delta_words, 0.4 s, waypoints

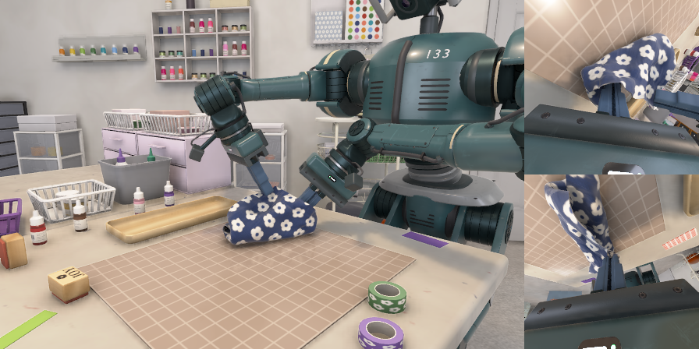R 6 175 696, 45 88 15, -38 4 92, 3. L 68 230 696, -65 76 6, -76 -65 5, 2. Base. Camera 271, 0 21 98, 100 1 0

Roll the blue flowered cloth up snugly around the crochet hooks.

R left 4 down 28 away 26 tipnear 6 open 2 L right 0 tipright 1 open 4 B500500500
